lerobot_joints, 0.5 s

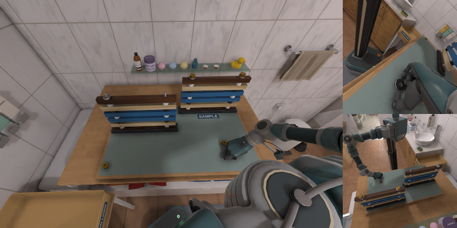R joints 88 111 -135 98 132 -52 -120, 172 -450 858, 0 -1 -100, 27 96 -1, 26, tips 16 18 106, 16 75 107, 6 44 74, -10 40 66, -21 39 59. Torso joints 800. Base. Head -32 50. Camera 116 -48 1518, 55 -34 -76, -53 -85 0
{"j1.pos": 87.7, "j2.pos": 111.5, "j3.pos": -134.9, "j4.pos": 97.8, "j5.pos": 131.6, "j6.pos": -51.6, "j7.pos": -119.8, "grip.pos": 27, "thumb_x.pos": 16.0, "thumb_y.pos": 18.5, "thumb_z.pos": 106.1, "index_x.pos": 16.3, "index_y.pos": 74.9, "index_z.pos": 107.1, "middle_x.pos": 6.0, "middle_y.pos": 43.7, "middle_z.pos": 74.5, "ring_x.pos": -10.0, "ring_y.pos": 39.9, "ring_z.pos": 65.9, "little_x.pos": -21.2, "little_y.pos": 38.6, "little_z.pos": 59.3, "t1.pos": 800.2, "forward.pos": 0.0, "left.pos": 0.0, "turn_left.pos": 0.0, "pan.pos": -32.0, "tilt.pos": 49.6}

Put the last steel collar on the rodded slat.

{"j1.pos": 87.8, "j2.pos": 111.5, "j3.pos": -135.2, "j4.pos": 97.6, "j5.pos": 131.7, "j6.pos": -51.4, "j7.pos": -120.1, "grip.pos": 21, "thumb_x.pos": 17.0, "thumb_y.pos": 22.5, "thumb_z.pos": 106.1, "index_x.pos": 17.4, "index_y.pos": 70.6, "index_z.pos": 107.8, "middle_x.pos": 6.0, "middle_y.pos": 43.7, "middle_z.pos": 74.4, "ring_x.pos": -10.1, "ring_y.pos": 39.8, "ring_z.pos": 65.8, "little_x.pos": -20.7, "little_y.pos": 38.6, "little_z.pos": 58.9, "t1.pos": 800.0, "forward.pos": 0.0, "left.pos": 0.0, "turn_left.pos": 0.0, "pan.pos": -32.0, "tilt.pos": 49.6}
